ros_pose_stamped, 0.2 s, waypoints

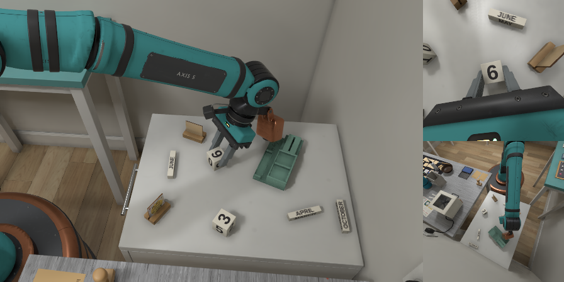R 744 34 732, -41 -12 -91, -27 96 0, 39. Camera 587 -503 1475, 16 61 -77, 97 -25 0
pose: {position: {x: 0.7445, y: 0.0344, z: 0.7323}, orientation: {x: 0.133, y: -0.967, z: 0.032, w: 0.215}}
gripper: {position: 0.0391}

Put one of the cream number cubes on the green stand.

pose: {position: {x: 0.7476, y: 0.0318, z: 0.7590}, orientation: {x: 0.121, y: -0.972, z: 0.026, w: 0.201}}
gripper: {position: 0.0290}
